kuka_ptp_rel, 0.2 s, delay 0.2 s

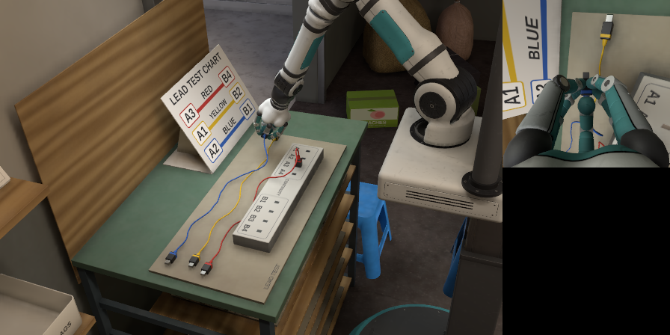R joints 18 41 111 -89 1 -64, 625 -195 99, 42 -17 -89, -60 69 -41, 18, tips 0 -14 146, 14 -5 147, 11 12 151, 13 -17 93, -15 -6 150. Torso joints 810. Base. Camera -49 1282 1122, 36 -73 -58, -91 -40 -8

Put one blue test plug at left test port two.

PTP_REL {A1 2.00, A2 -0.42, A3 0.53, A4 -5.64, A5 -7.18, A6 4.85}
GRIP(3.5)
